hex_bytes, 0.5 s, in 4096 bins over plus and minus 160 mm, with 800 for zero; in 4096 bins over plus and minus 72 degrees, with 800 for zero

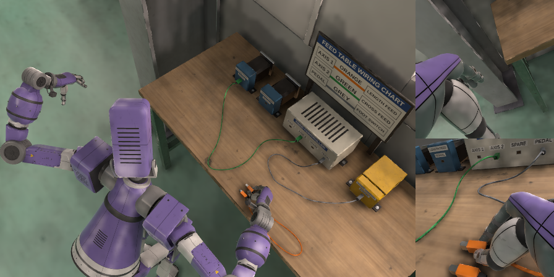R 182 1549 644, -45 72 53, 77 1 64, 2, tips 15 34 124, 16 58 125, 7 43 71, -10 40 63. L -580 1343 1003, 0 100 0, -61 0 -79, 96, tips 15 12 123, 21 -106 124, 4 -106 125, -13 -107 122. Base. Camera 1565, 0 86 50, 100 1 0

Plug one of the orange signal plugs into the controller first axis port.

AB39826388019449BFFFF80581B7F980B7E37FC8078027C880080D7CB800800800800800800000800800800800800800800800800800800800800800800
